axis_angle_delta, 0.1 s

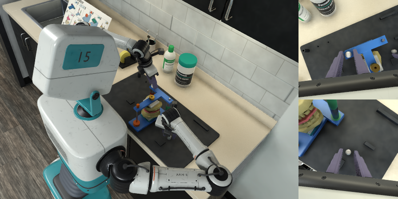R 432 -103 44, 30 16 -94, 47 -88 0, 36. L 507 128 174, 34 -7 -94, -20 -98 0, 32. Base. Camera -187 -547 1073, 49 49 -73, 76 -64 9

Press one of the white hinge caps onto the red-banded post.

right position: 0.4 0.3 -1.2; rotation: -0.11 -0.91 0.41 0.1
left position: 0.0 0.0 0.0; rotation: 0.38 0.93 0.02 0.2
base: 0.0 0.0 0.0
